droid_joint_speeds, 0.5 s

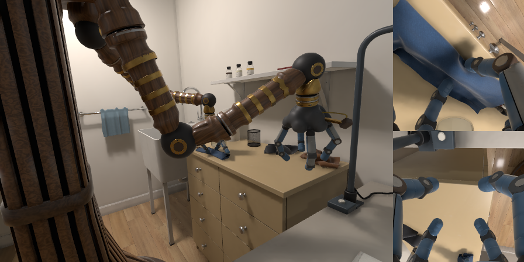R joints -5 15 33 109 5 -114 -158, 614 -407 270, 21 13 -97, -67 74 -5, 89, tips 0 -54 179, 54 0 179, 0 54 179, -54 0 179. L joints 46 57 -104 98 55 -82 59, 614 148 175, 0 0 -100, -100 0 0, 34, tips 0 28 179, 146 0 157, 0 -26 179, -146 0 158. Torso joints 463. Base. Camera 0 -781 494, 48 86 -18, 86 -50 -7

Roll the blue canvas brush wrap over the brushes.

[0.00, 0.00, 0.00, 0.00, 0.00, 0.00, 0.00, 0.54, 0.000, 0.000, 0.000, 0.000, 0.000, 0.000, 0.000, 0.000, 0.000, 0.000, 0.000, 0.000, 0.00, 0.00, 0.00, 0.00, 0.00, 0.00, 0.00, 0.69, 0.000, 0.008, -0.001, 0.000, 0.000, 0.000, 0.000, -0.007, -0.001, 0.000, 0.000, 0.000, 0.000, 0.000, 0.000, 0.000]
